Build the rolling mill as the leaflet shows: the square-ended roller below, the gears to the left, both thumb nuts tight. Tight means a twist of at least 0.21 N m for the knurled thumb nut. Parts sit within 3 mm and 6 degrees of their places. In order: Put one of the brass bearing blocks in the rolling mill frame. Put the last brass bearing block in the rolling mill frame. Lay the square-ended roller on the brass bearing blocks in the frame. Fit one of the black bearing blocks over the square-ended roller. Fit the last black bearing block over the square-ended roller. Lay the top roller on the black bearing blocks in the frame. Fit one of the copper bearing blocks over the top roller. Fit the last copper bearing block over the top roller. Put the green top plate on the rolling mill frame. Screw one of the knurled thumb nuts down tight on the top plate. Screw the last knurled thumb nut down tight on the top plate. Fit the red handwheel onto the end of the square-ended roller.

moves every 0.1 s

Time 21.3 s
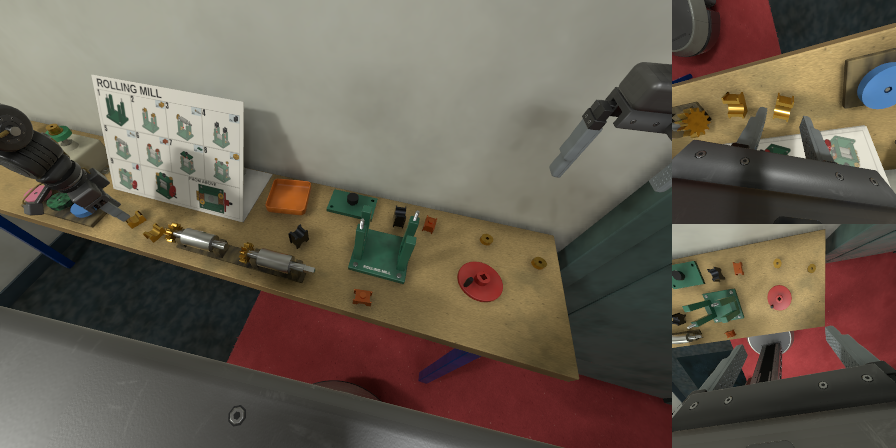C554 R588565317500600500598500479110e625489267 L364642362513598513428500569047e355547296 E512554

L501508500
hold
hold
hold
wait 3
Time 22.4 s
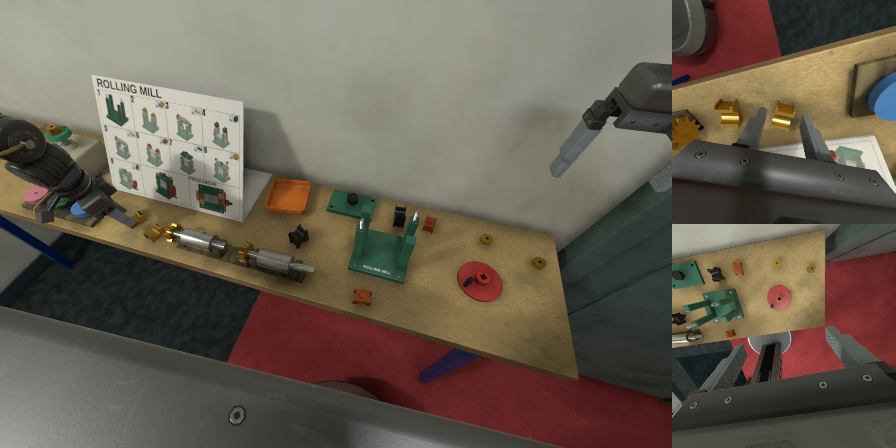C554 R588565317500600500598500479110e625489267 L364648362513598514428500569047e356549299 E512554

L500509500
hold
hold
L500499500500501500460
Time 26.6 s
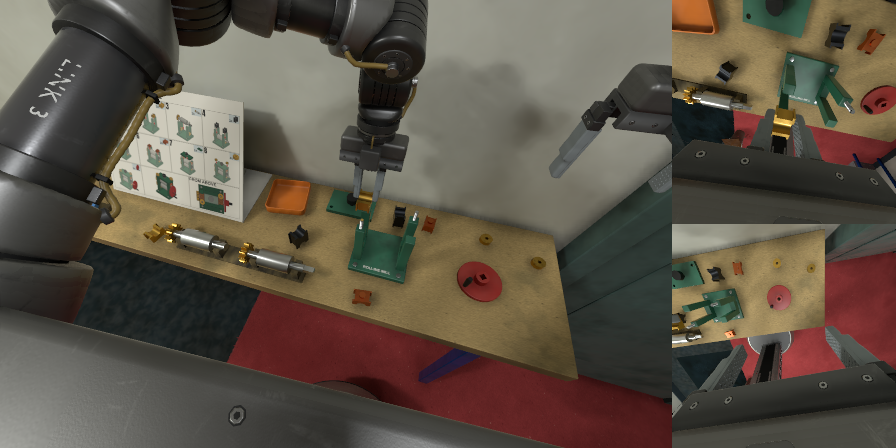C554 R587565317500600500598500479110e625489267 L516607345494598482596500471027e464516336 E512554

L501523501
L499520501
L499516499
L500508499
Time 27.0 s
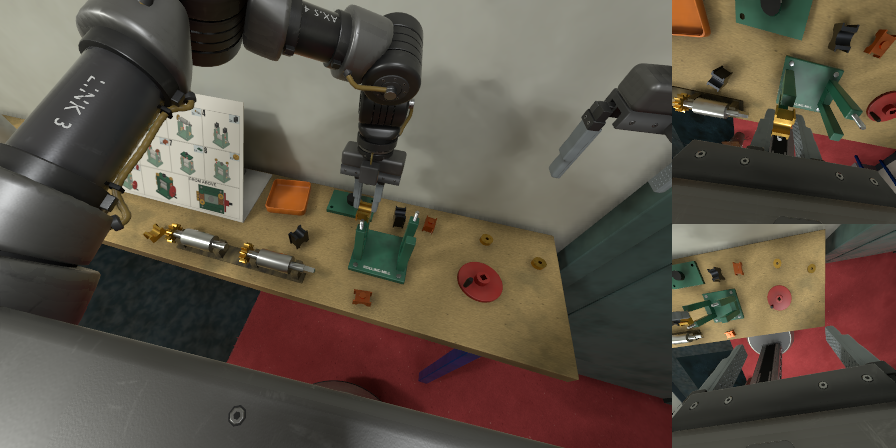C554 R588565317500600500598500479110e625489267 L516615345494598482596500471027e465521338 E512554

hold
hold
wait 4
L500502499
L500506498
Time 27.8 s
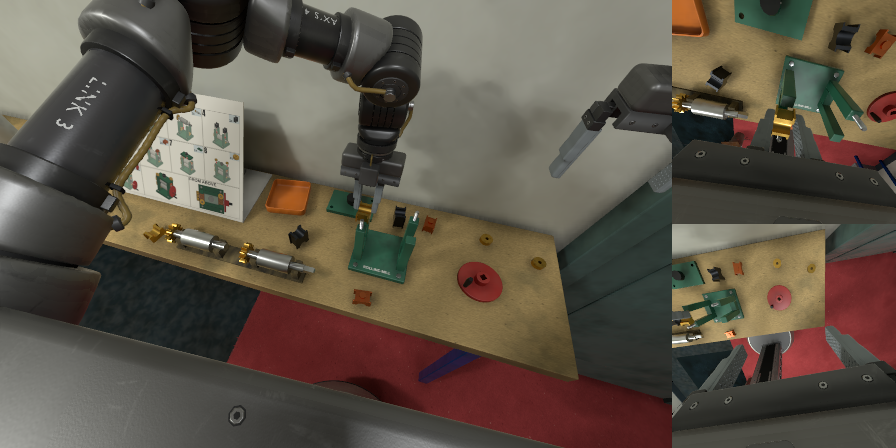C554 R588565317500600500598500479110e625489267 L516616345494598482596500471027e465522338 E512554

L500509498
L500511499
L499518500
L499525500
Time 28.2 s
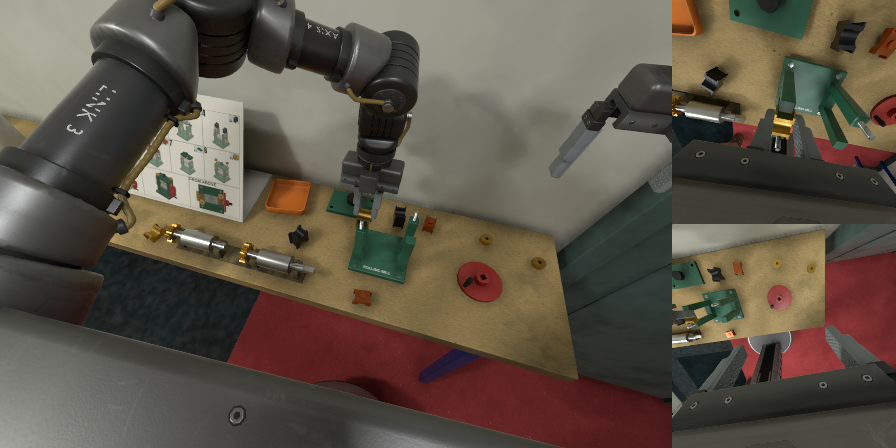C554 R587565317500600500598500479110e625489267 L516621345494598482596500471027e466526339 E512554

L499528500
L499529500
L499528500500500500500
L499527499
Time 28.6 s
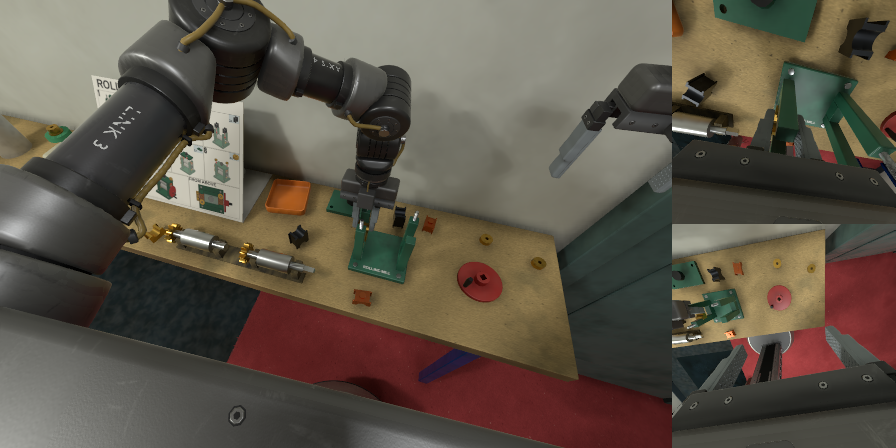C554 R587565317500600500598500479110e625489267 L516633345495598481596500472027e467535340 E512554

L499521500
L499516500
L499508500
hold
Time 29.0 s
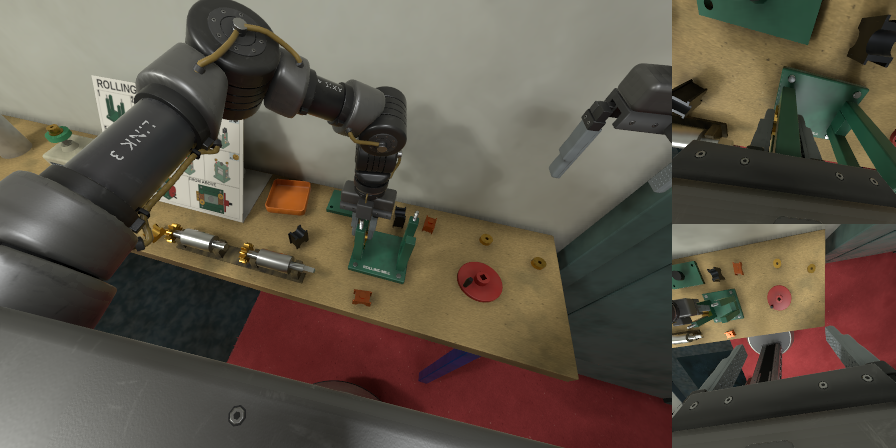C554 R587565317500600500598500479110e625489267 L516640345495598481596500472027e468540340 E512554

hold
L499500500500500500510
L499500500500500500509
hold
hold
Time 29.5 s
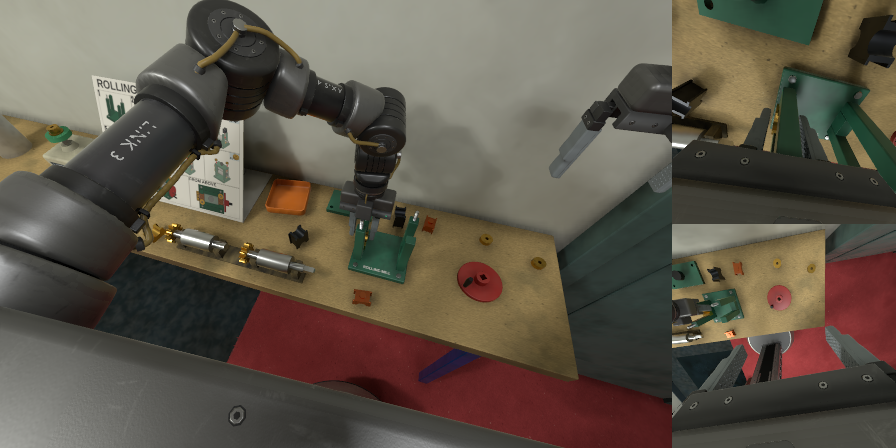C554 R588565317500600500598500479110e625489267 L516640345495598482596500472036e468540340 E512554

L500498500
L500489500
L500478499
L500467499e497472497
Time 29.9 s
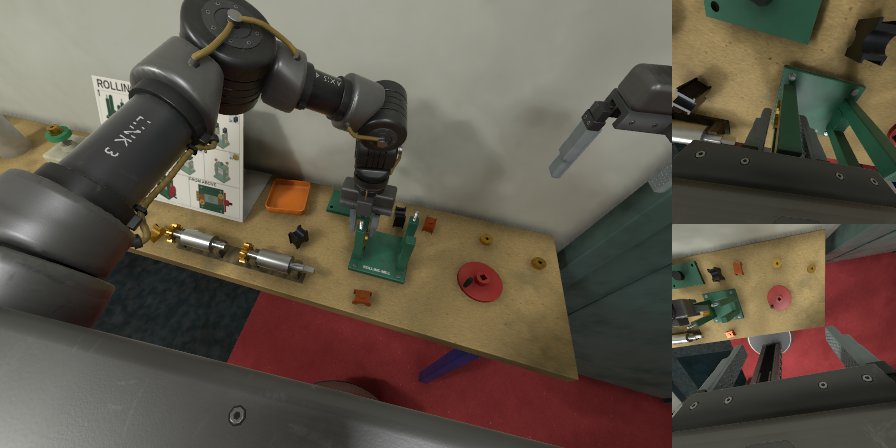C554 R587565317500600500598500479110e625489267 L516636345495598482596500472036e467537340 E512554

L500459499e496468496
L500455500
L498456500
L486464501500501500500
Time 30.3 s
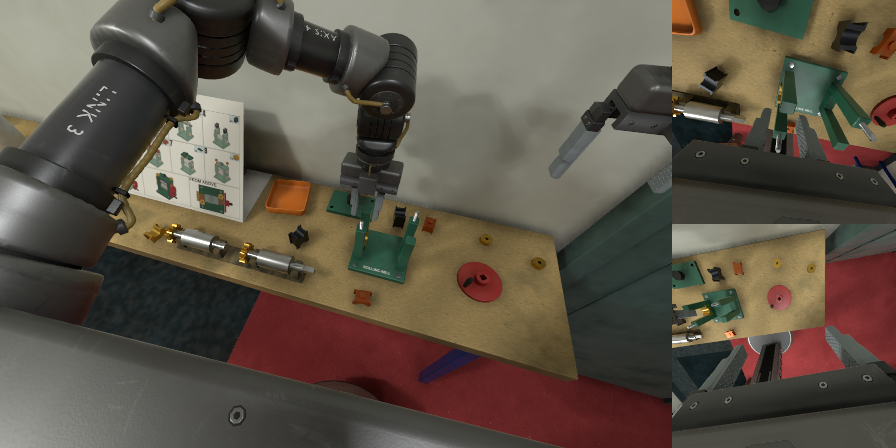C554 R587565317500600500598500479110e625489267 L516618345495598482596500472036e465524339 E512554

L471476502501502500503
L453491503501502500500
L440504504502503499500
L434511504502503499500e440498505
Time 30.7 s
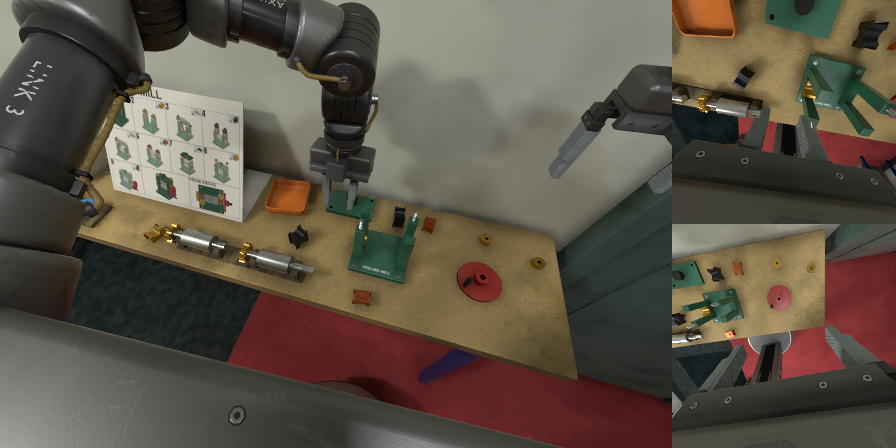C554 R587565317500600500598500479110e625489267 L498613346495599484595500469039e447519341 E512554

L434512504502504499500
L436511503502504499500
L437511503502503499500
L436511504503503500503
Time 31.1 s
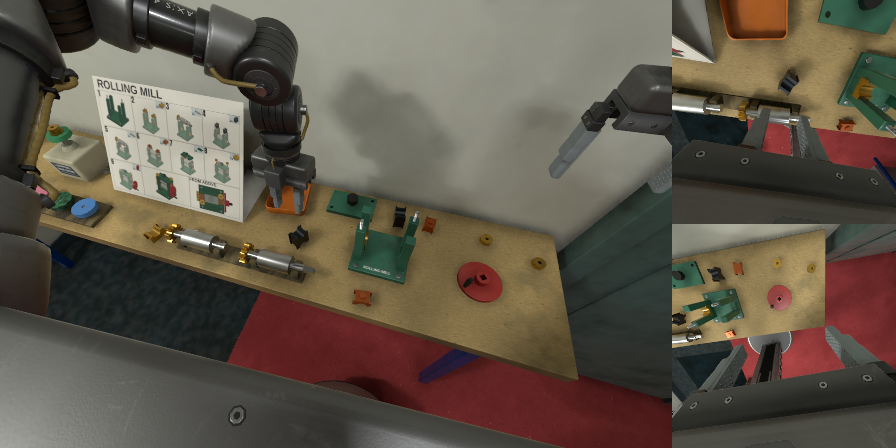C554 R588565317500600500598500479110e625489267 L475617347496599487593499464039e422519340 E512554

L435511504503504500500
L435511504502504499500
L436511503502503499500e439519480
L436511504503503499500
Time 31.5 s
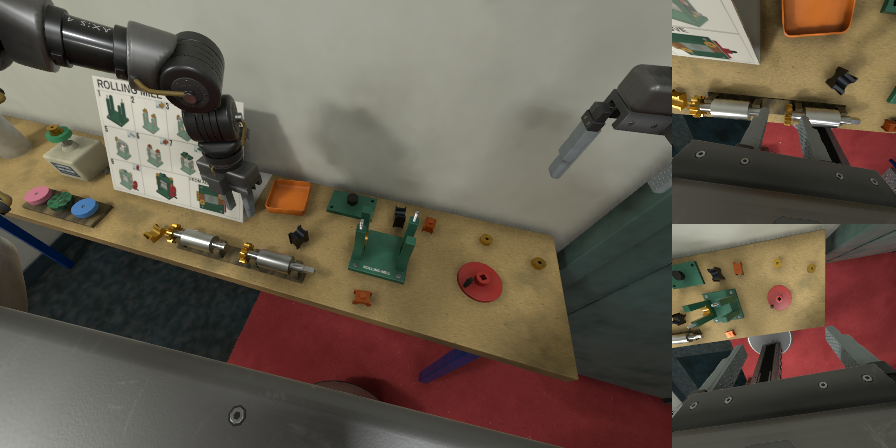C554 R588565317500600500598500479110e625489267 L448622349497600491592499460042e397524333 E512554

L436511504503503499500
L436511504502504499503
L436512503502504500500
L436511504503503500500e457520466
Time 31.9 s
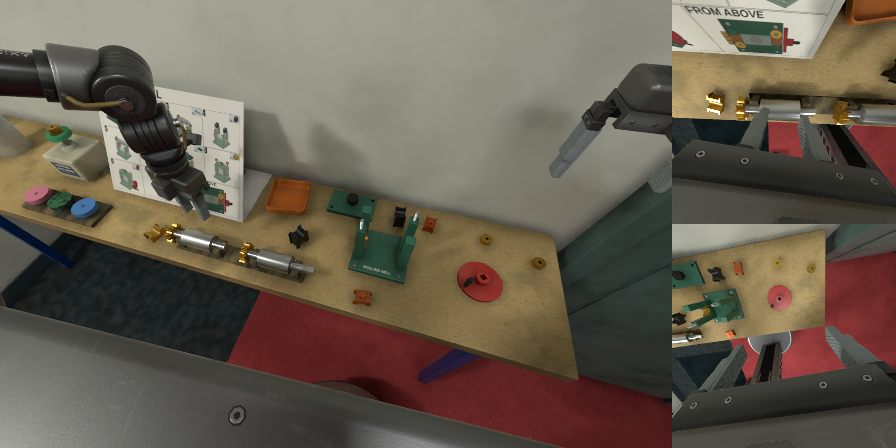C554 R588565317500600500598500479110e625489267 L418627350498600495589499454045e376531320 E512554

L437510504503503499500e460519464
L439511503502503499500
L444511503502503499500
L454511503502503500500
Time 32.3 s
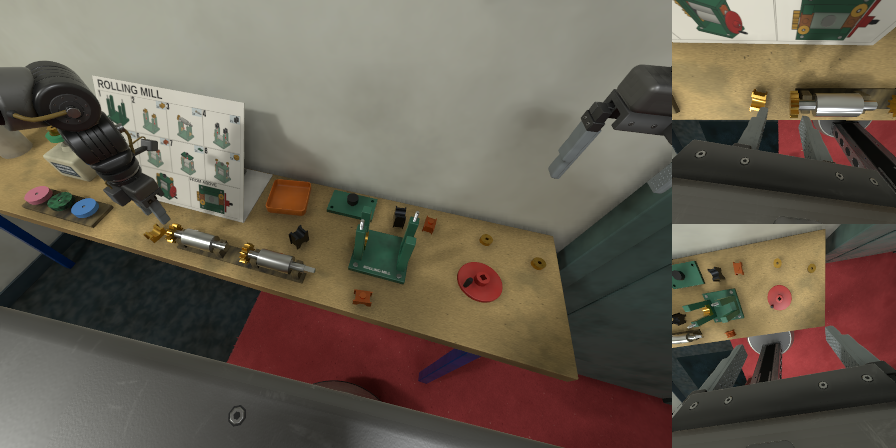C554 R588565317500600500598500479110e626489267 L393632352500600498587499451045e362538307 E512554

L464513502502502500500e487514484
L479518502e494514493
L490523501e498513499
L497521501e500511502
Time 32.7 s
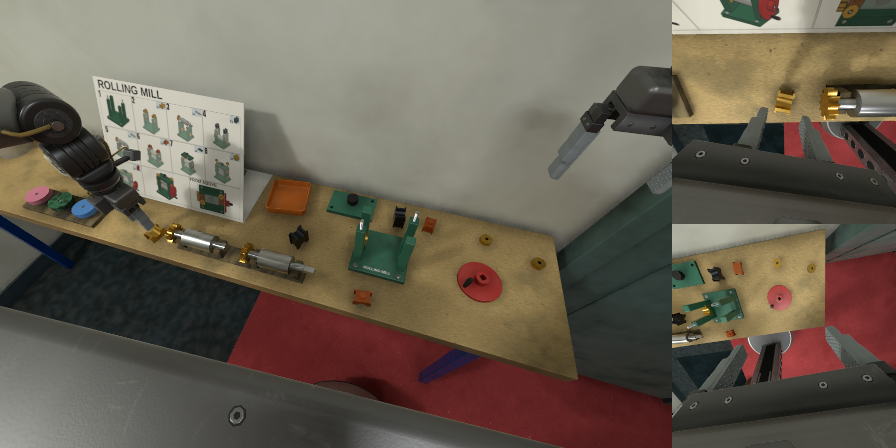C554 R588565317500600500598500479110e625489268 L382640352500600499586499449045e359543303 E512554

L500515501e500508502
L501508500
L501502500
hold
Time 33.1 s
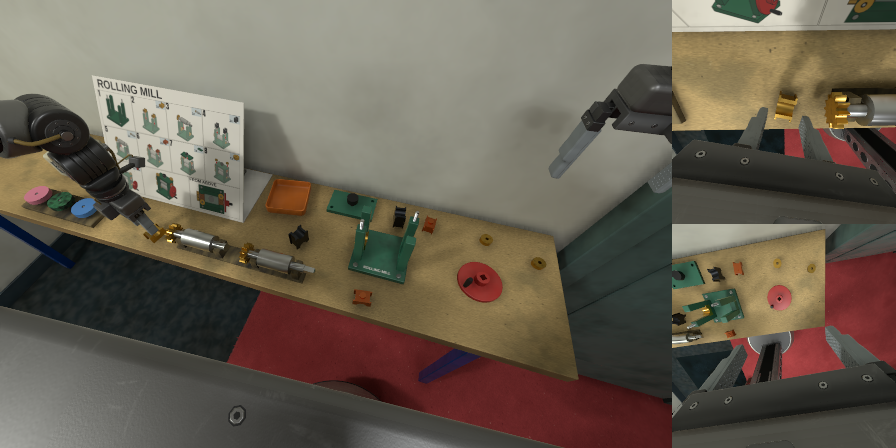C554 R588565317500600500598500479110e625489267 L382644353500600500586500449045e359546304 E512554

hold
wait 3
L500508499
L500517498
L500519498
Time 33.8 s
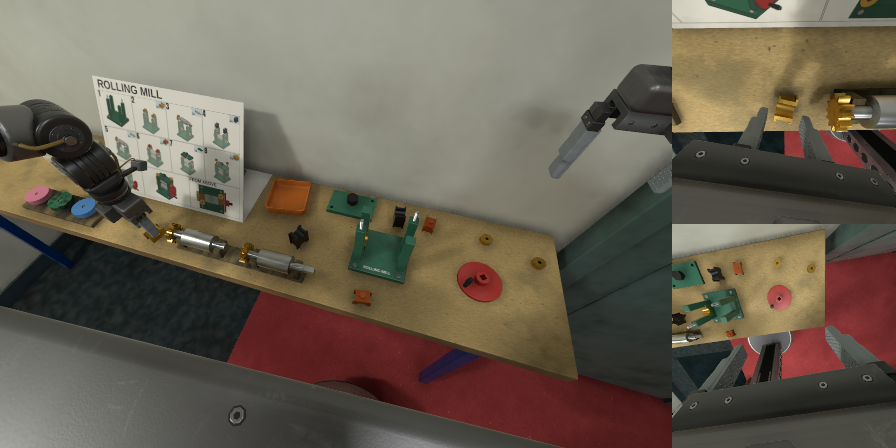C554 R588565317500600500598500479110e625489268 L382647352500600500586500449045e360547305 E512554

L500516499e501511502
L500509500e500509499
hold
hold
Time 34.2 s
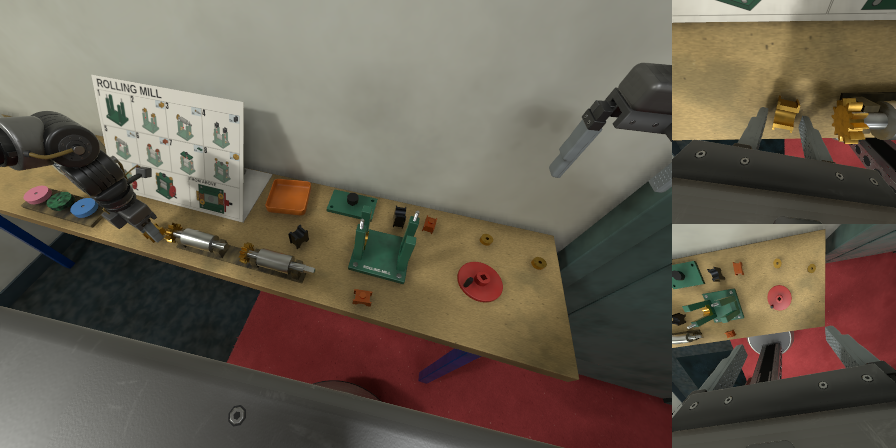C554 R588565317500600500598500479110e625489267 L382651352500600500586500449045e360550305 E512554

L501500500500500500460
L501500500500500500460
L500500500500500500461
hold
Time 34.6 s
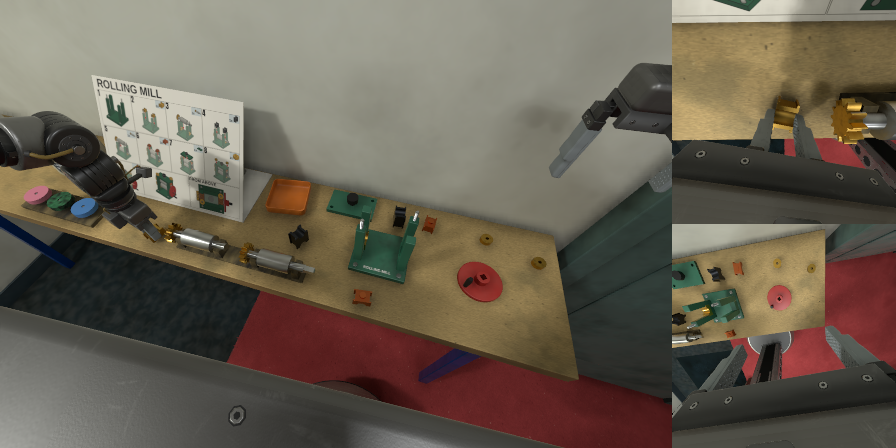C554 R588565317500600500598500479110e625489267 L382651352500600500586500449027e360550305 E512554

hold
hold
L500489500
L500477500
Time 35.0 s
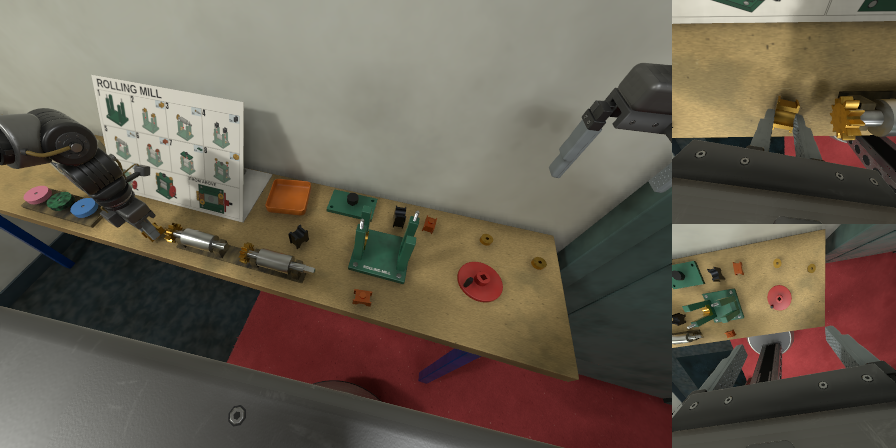C554 R588565317500600500598500479110e625489267 L382648352500600500586500449027e360549304 E512554

L501466500
L503460499
L507458499
L514461498
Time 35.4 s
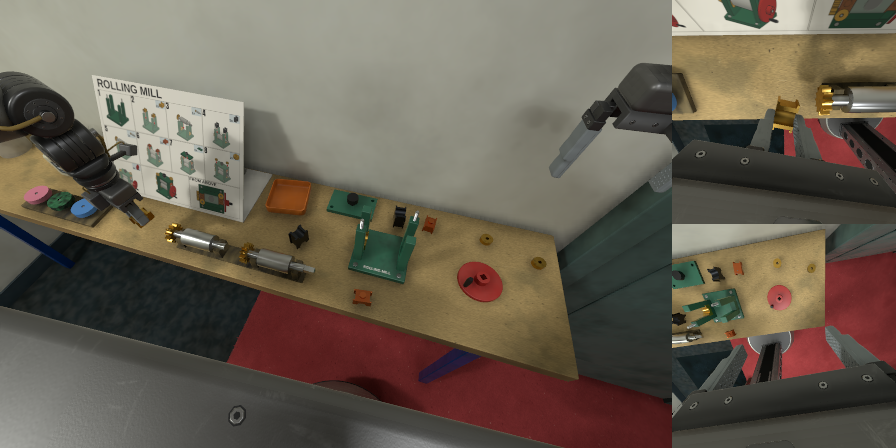C554 R588565317500600500598500479110e625489267 L384632352500600500586500449027e358545301 E512554

L526465497500499500500e505482505
L538469496500498500500e509480511
L552476494500498500500e517477520
L562484492499498500500e524478528
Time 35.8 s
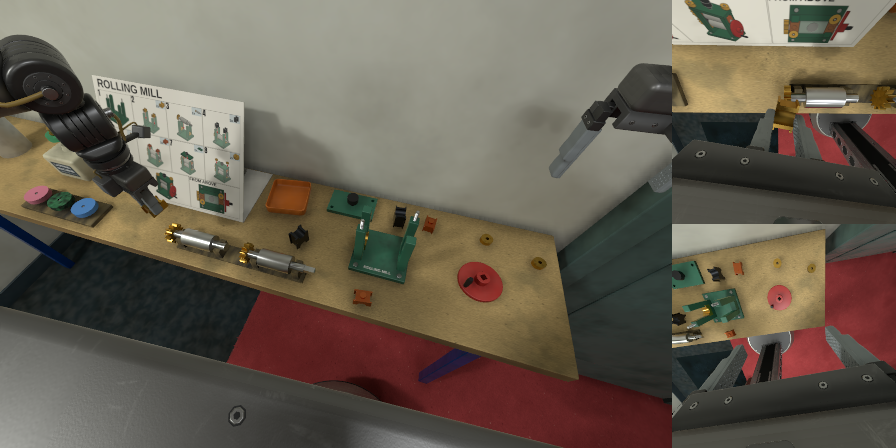C554 R588565317500600500598500479110e625489267 L401621350500600501587500451027e361537305 E512554

L566489491499497500500e530481533
L568491492499497500500e535485536
L568491492500497499500e541485536
L568491491500497499500e546477534
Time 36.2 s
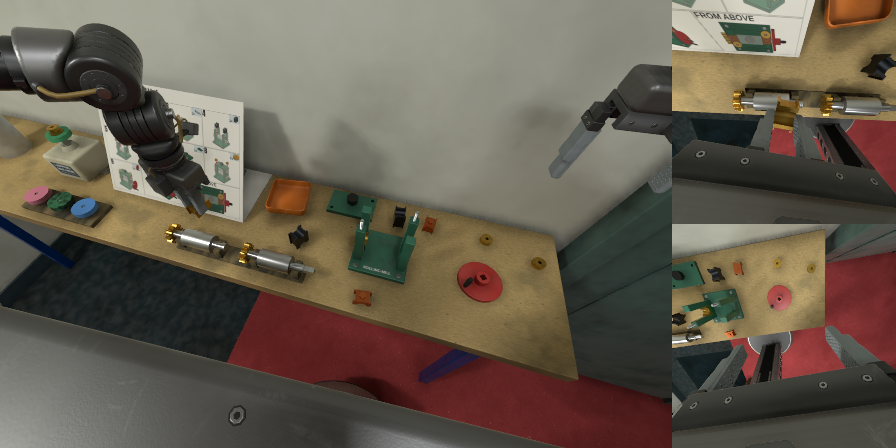C554 R588565317500600500598500479110e625489267 L429617346499600500590501455027e375530319 E512554

L568490491500497499500e553476533
L567490491500497499500e555481530
L568491491500497499500e559487528
L567491492499497500500e560490525
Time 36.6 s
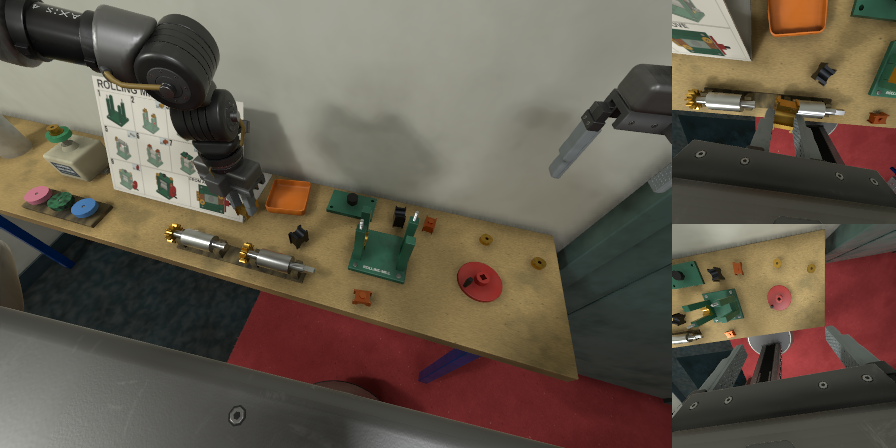C554 R587565317500600500598500479110e625489267 L457614343500600500591500459027e398521332 E512554

L567490492500497499500e562490520
L566490492500497499500e562489514
L566491492
L567490492500498500500
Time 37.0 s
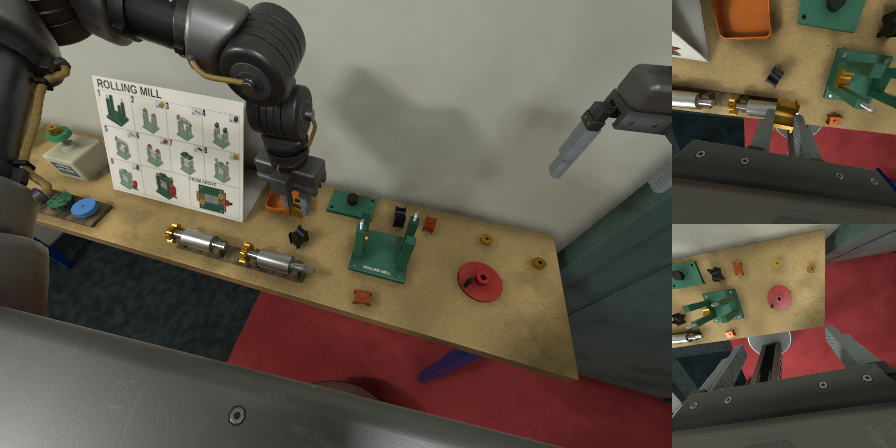C554 R588565317500600500598500479110e625489267 L485610340500600500593500463027e425517339 E512554

L566490491500497500500
L566491491500497500500
L565491492500497499500
L566490492500497499500e561495488
